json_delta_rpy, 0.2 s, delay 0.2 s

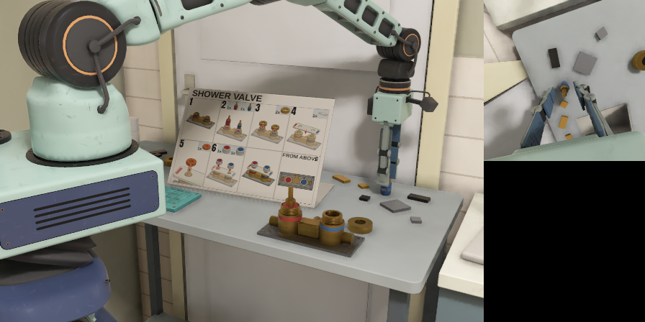R 704 24 52, 0 0 -100, -92 -40 0, 46. Base. Camera -193 -702 450, 54 78 -31, 82 -57 -1

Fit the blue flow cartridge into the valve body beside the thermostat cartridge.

{"arm": {"rotation": {"roll": 0.0, "pitch": 0.0, "yaw": 0.2}, "grip": 0.05}}
